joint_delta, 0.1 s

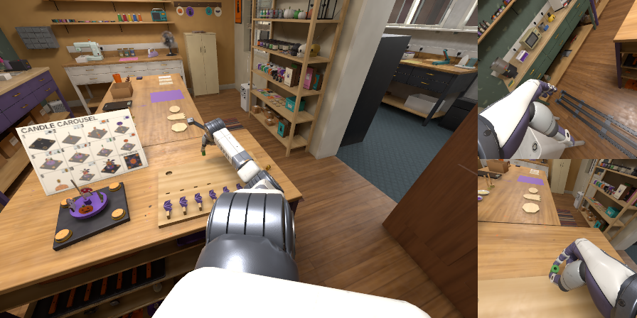R joints -8 51 49 73 29 -63 51, 365 -830 105, 42 1 -91, 6 -100 2, 5, tips 15 32 124, 16 59 125, 7 45 63, -10 43 56, -22 42 51. L joints 58 55 -31 112 58 -96 35, 555 313 301, 0 0 -100, -100 0 0, 96, tips 15 12 123, 21 -106 124, 4 -106 125, -13 -107 122, -28 -104 102. Torso joints 766. Base. Head -81 37. Camera 64 -86 631, 13 -78 -61, -99 -16 0

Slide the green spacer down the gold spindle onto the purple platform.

R535496448586460424576495t502510497i501491497m500500500r500500500l501499501 L500500500500500500500500 E501500
